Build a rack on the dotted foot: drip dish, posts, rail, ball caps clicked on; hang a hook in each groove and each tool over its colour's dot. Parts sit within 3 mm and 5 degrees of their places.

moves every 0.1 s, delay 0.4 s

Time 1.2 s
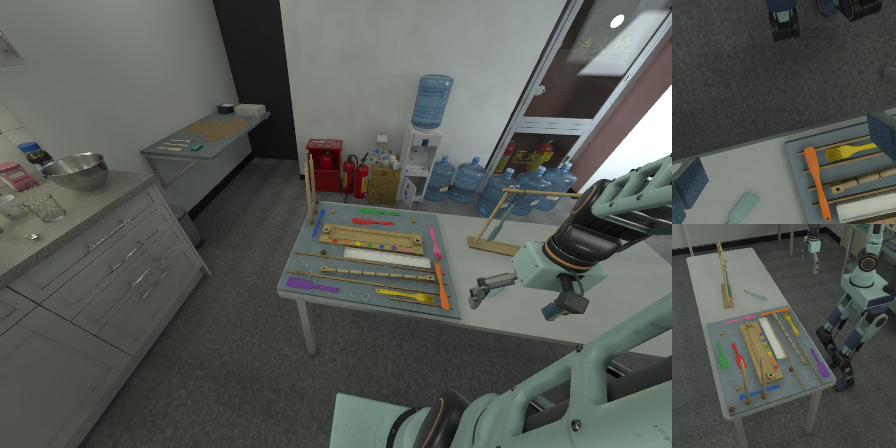C542 R594620310499600500402499517138e543505256

hold
R500498500
R500491500e500491500
R500483500e500482500
R500477500e500478500
R500474500e498478498
R500476500e499479499
R500479500e500479500
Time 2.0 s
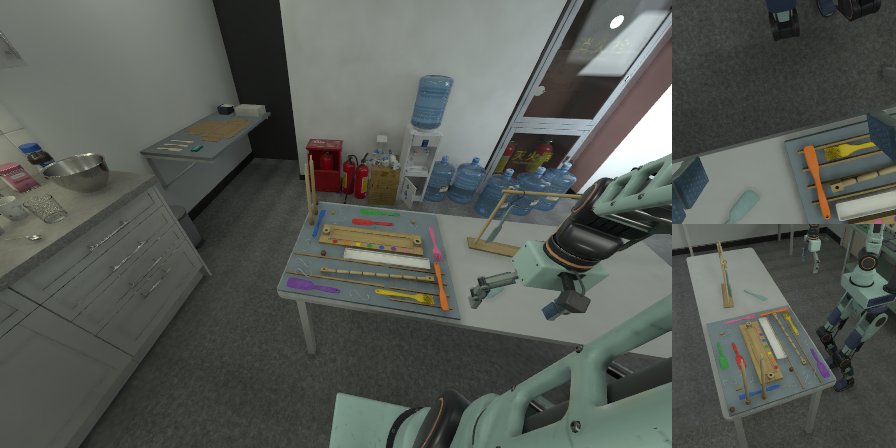C542 R594620310499600500402499517138e543506255

R500480500e500479500
R500481500e500480500
R500484500e501480502
R500491500e503484503
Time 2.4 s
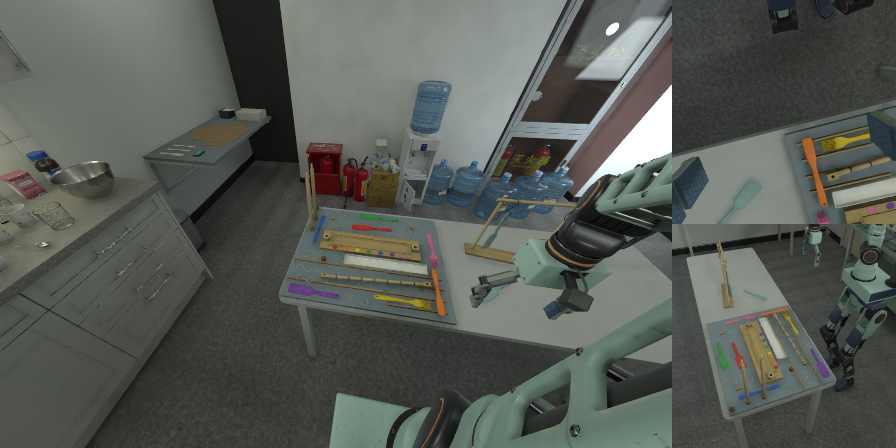C542 R594619310499600500402499517138e543506255

R500497500
hold
hold
hold
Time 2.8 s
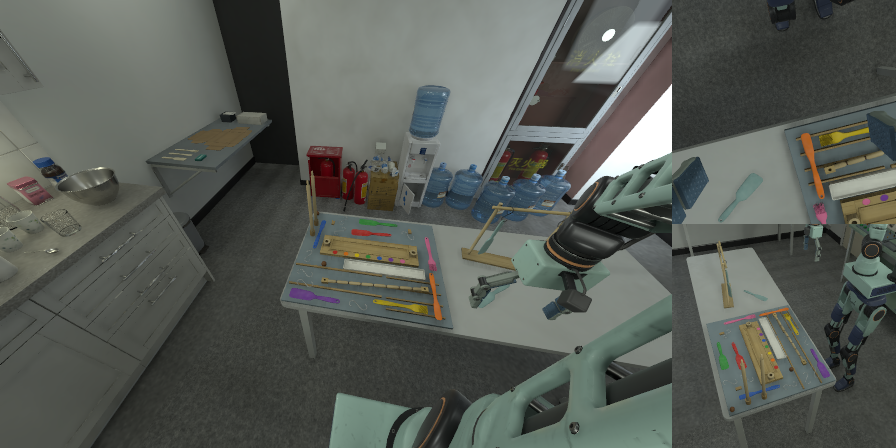C542 R594620310500600500402499517138e543506255

hold
R496507510500505500460
R490516521500511500460
R485525532500516500460
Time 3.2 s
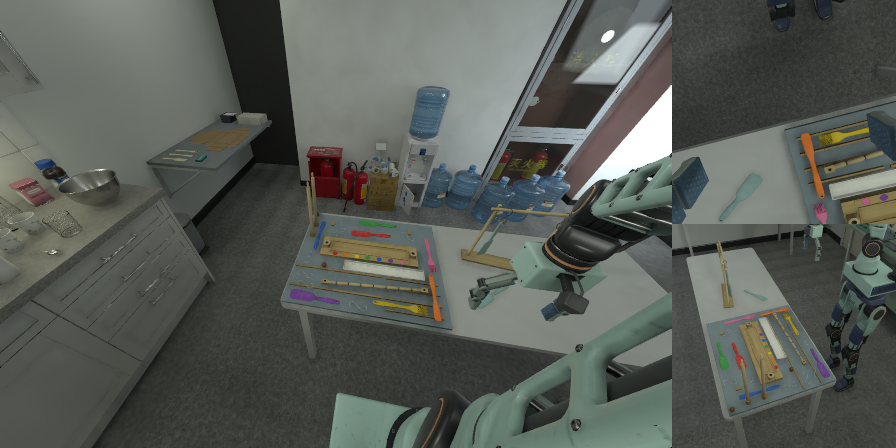C542 R594620310499600500402499517138e543505256

R482530539500520500460
R480533543500523500460
R480533545501523500460
R479534545501523500460
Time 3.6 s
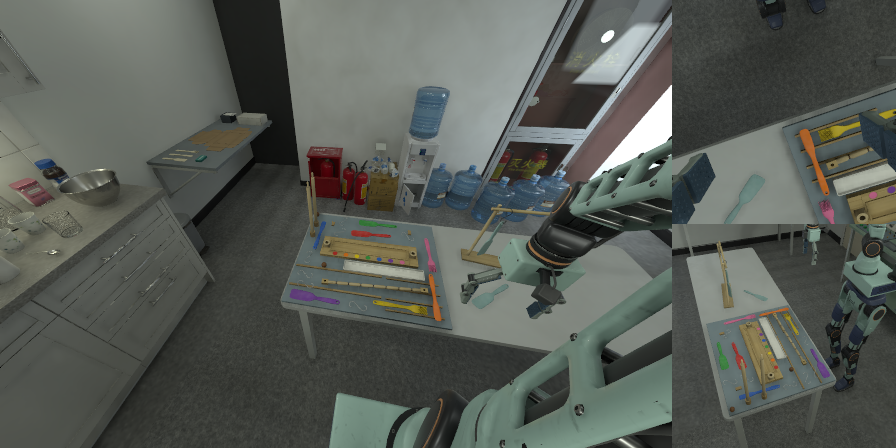C542 R591625316499600500404500528123e546505259

R479533544501523500460
R479533545502523499460
R479533545502523499470
R479533544501524500500
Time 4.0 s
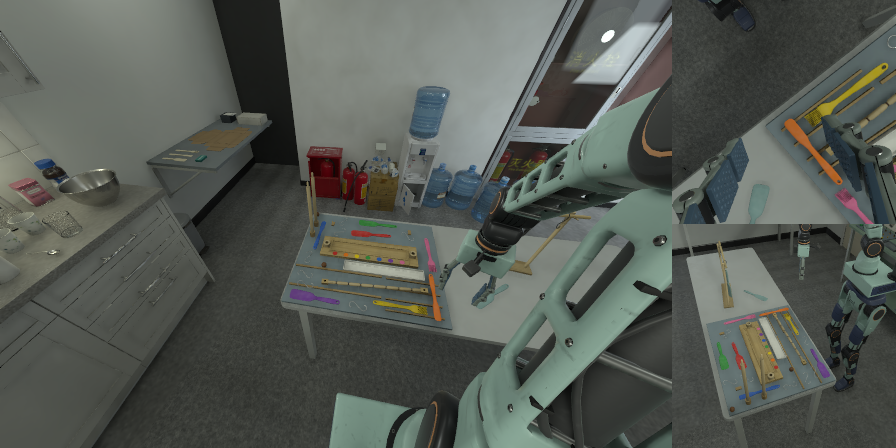C542 R582640335499600499419500559066e554509275

R480533544501524500500
R480534545501523500500
R479534545501523500500
R480534544501524499500
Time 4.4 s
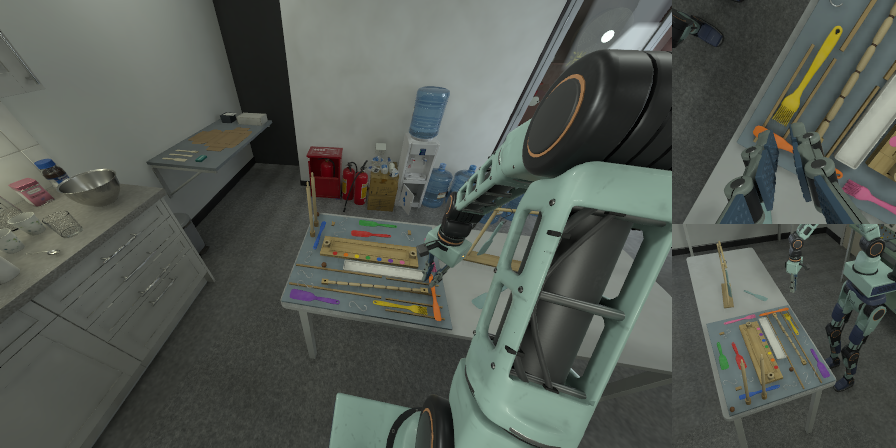C542 R573654354500600499445501583014e556518296

R480533543502523499500
R480532543502522500500
R483529540501521500500
R487522531501516499500
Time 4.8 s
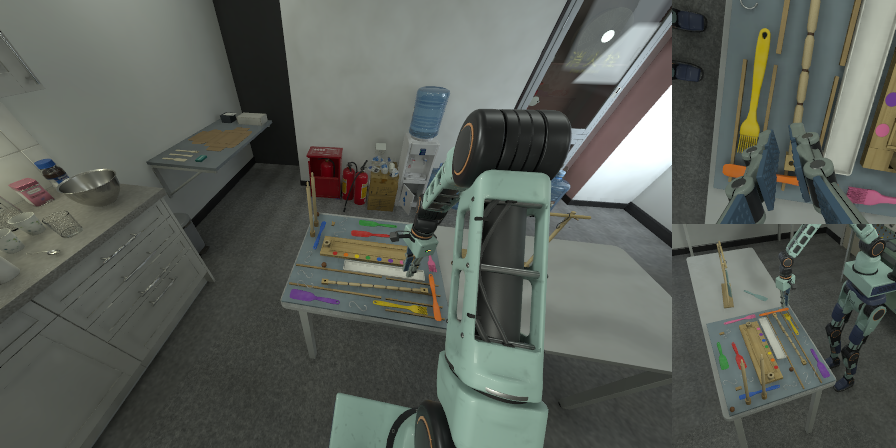C542 R564669373500600499478501598014e551532315

R491515521502511499500
R495507510
R500502503501501500500
hold
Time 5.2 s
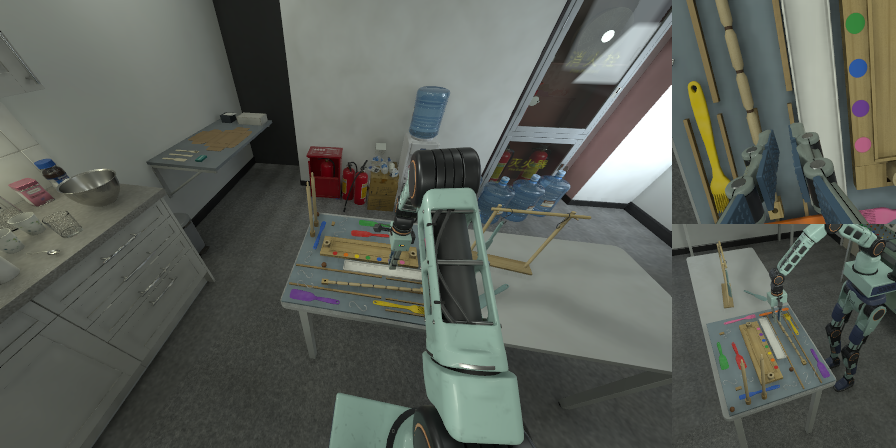C542 R556683391500600499510501599014e543550330

R500499500
hold
hold
hold
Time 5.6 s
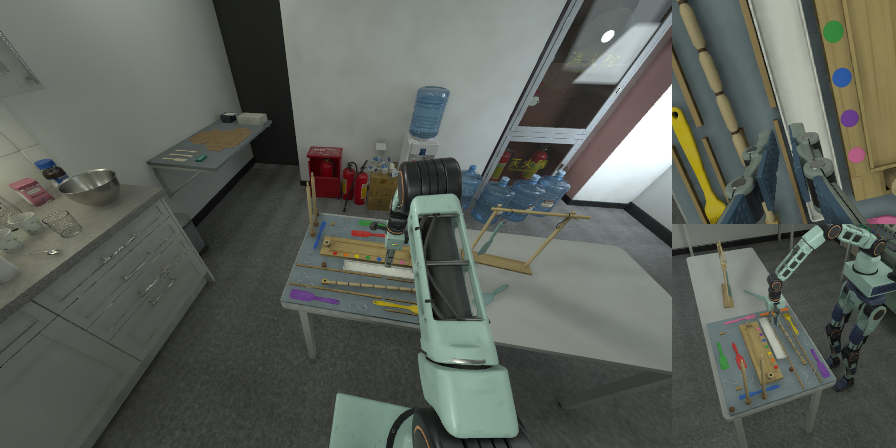C542 R554686395500600500517500598014e540556333

R496510499
R493521499500501501500
R494530499
R498532500
R499528500
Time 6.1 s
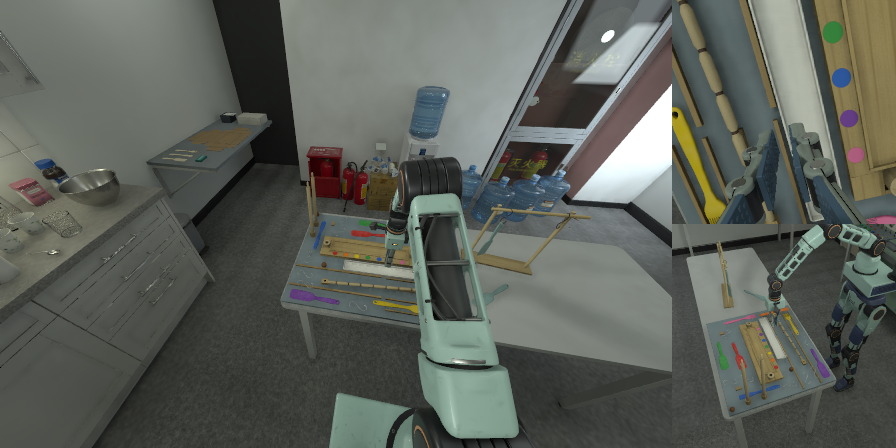C542 R554686395500600500517500599014e540556333

R500522500
R500517500
R500513499
R500507500
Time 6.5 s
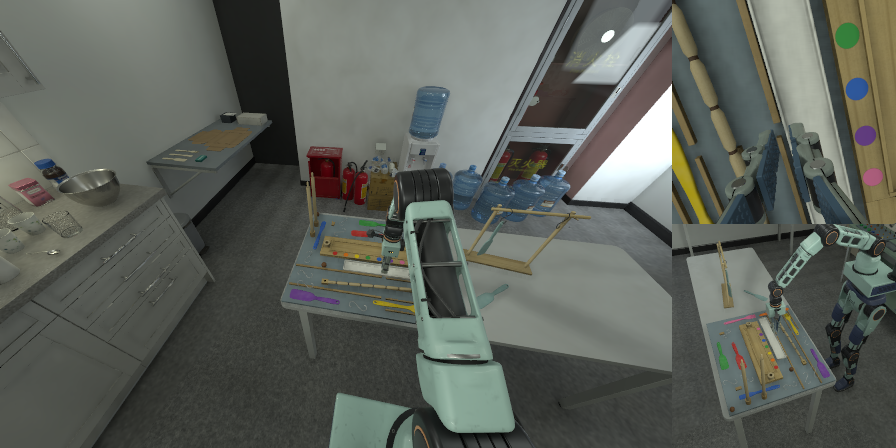C542 R552697395500600500518501598014e540564336

hold
hold
R500503500500500500486
hold
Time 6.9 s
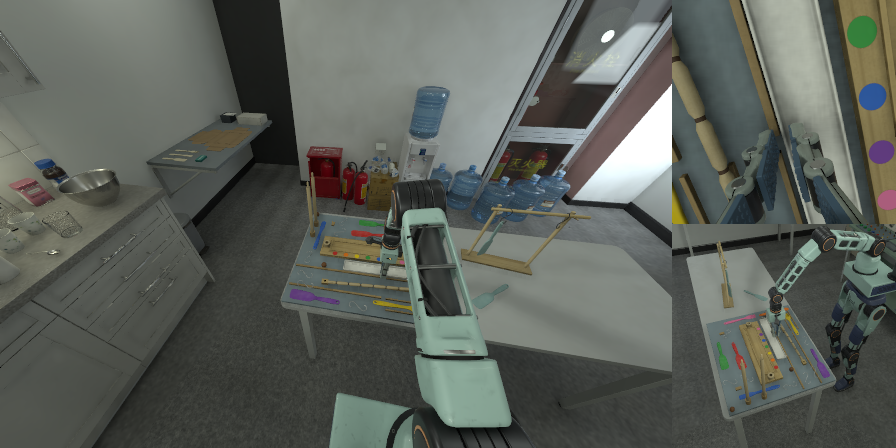C542 R552705395500600500518500598014e540570338

hold
hold
hold
hold
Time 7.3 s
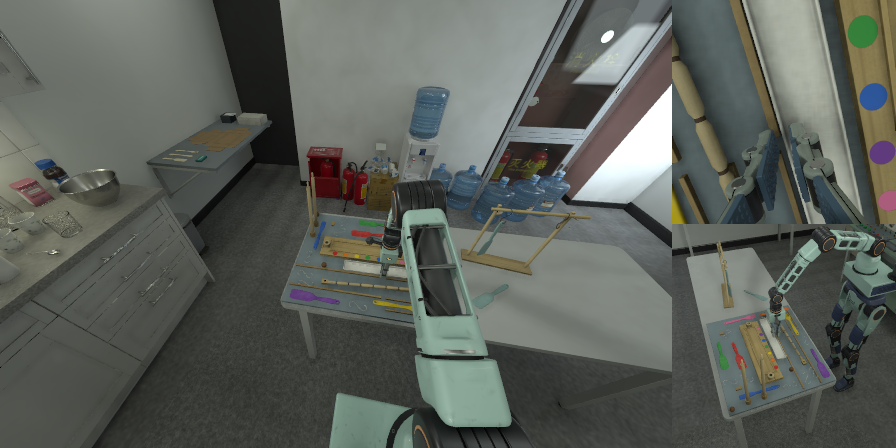C542 R552705395499600500518501598012e541570338

hold
hold
R500491501
R499480503
